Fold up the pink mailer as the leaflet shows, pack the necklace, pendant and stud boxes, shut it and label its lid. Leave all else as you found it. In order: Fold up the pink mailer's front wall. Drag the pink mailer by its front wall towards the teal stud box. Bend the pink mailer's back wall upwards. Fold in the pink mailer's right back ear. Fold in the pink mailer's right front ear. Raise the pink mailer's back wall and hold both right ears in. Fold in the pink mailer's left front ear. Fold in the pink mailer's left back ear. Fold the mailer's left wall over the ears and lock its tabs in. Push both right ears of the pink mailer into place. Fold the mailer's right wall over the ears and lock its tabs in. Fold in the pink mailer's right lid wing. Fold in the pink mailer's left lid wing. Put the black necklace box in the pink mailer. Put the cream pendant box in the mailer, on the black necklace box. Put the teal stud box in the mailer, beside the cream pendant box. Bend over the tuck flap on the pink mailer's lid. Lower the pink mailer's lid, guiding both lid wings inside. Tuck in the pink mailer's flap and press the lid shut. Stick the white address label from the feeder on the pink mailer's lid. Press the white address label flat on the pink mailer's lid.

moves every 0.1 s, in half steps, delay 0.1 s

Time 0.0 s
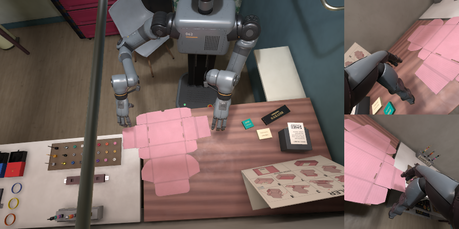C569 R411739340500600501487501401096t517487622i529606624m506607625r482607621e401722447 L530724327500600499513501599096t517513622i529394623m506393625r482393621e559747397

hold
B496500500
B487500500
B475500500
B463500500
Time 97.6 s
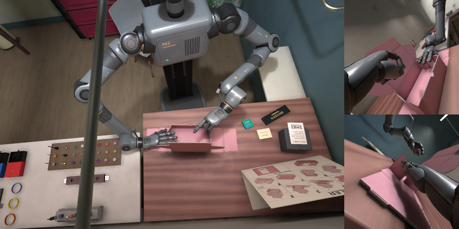C569 R458765305559581497580442513028t558603574i533643596m506652602r478647594e380674345 L519727316462586466566551556000t535423594i530390621m506460565r487463559e604694417

Ri499499501r503472524 L569512501509520493500e543402487
Ri499499501 L566510500507520493500e516456500
Ri499500501 L566512500507522491500e499502506
Ri499500500 L576520495509528489500
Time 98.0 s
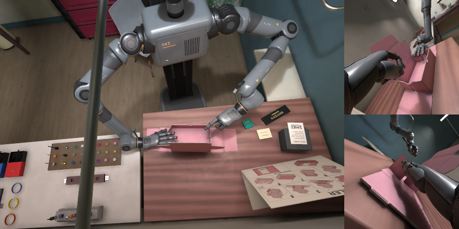C569 R458765305559581497580442513028t558603574i533642597m506652602r478646594e380674346 L532729318463589475575545549000t535423594i530390621m506460565r487463559e610681416

Ri499499501 L587526489510532487500
Ri499498502 L593530482508534487500
Ri499498502 L590534479508534485500
Ri499499501 L584540479508532483500
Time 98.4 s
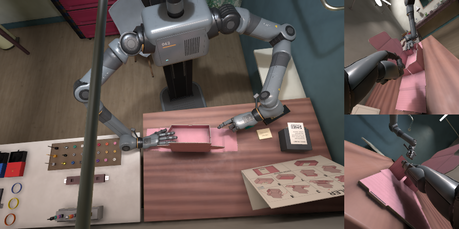C569 R458765305559581498580442513028t558603574i533644595m506652602r478645596e380674345 L552735317468594488588535531000t535423594i530390621m506460565r487463559e609685413

Ri499498502 L578544480507530479500
R492540503i499499501 L572548481505530477500
Ri499497502 L564552482505530475500
Ri499499500 L559554485505528475500
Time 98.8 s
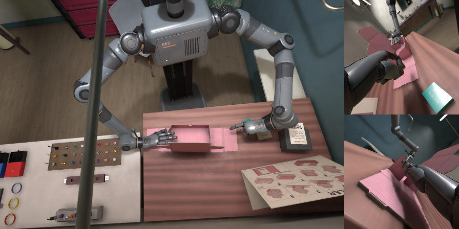C569 R458765305559581498580442513028t558603574i533643596m506652602r478645596e380674346 L569744315480598497597520510000t535423594i530390621m506460565r487463559e606687402

Ri499497501 L551556486503526475500
Ri499499500 L535562490502518482500e484508466
Ri499499499r503473522 L519560492501510490500e487508477
Ri499498499 L507536493
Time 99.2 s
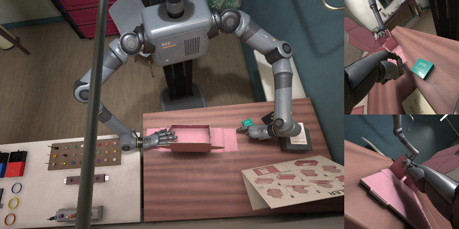C569 R458765305559581497580442513027t558603574i533642597m506652602r478645595e380674346 L579756313494600501600506494000t535423594i530390621m506460565r487463559e602689392

Ri500500501 L501512494
Ri500500502 L500504496500500498500
Ri500502499
Ri500499501
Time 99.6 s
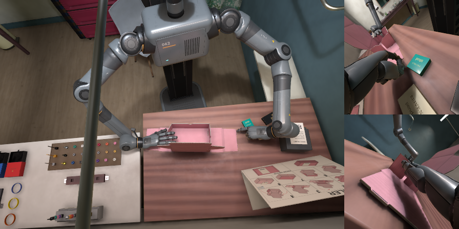C569 R458765305559581497580442513028t558603574i533643596m506652602r478645596e379674346 L580759313496600500600504493000t535423594i530390621m506460565r487463559e601689391

Ri500500501 L499502488502502500500
Ri500500501 L500500468502508500500
L501500445500514498500
L502504439500516498500
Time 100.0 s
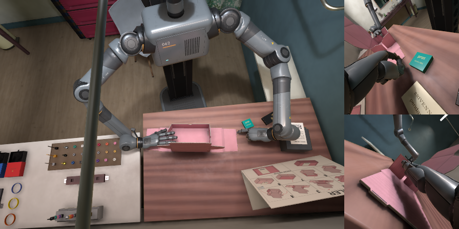C569 R458765305559581497580442513029t558603574i534644595m506652602r478645596e380674346 L580759309496600501599504489000t535423594i530390621m506460565r487463559e599689387

Ri500498502 L501506445500514500500
Ri500499501 L500504468
Ri500498502
Rr503473522 L501502496
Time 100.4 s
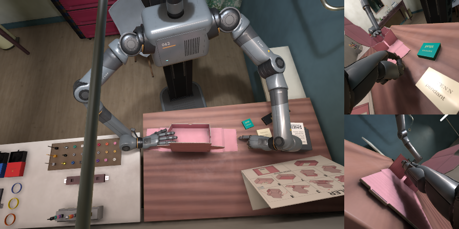C569 R458765305559581497580442513028t558603574i533643596m506652602r478645596e380674346 L580759301496600501598504481000t535423594i530390621m506460565r487463559e591689374

Rr503474522
Rr503474522
hold
L498506496502502500500
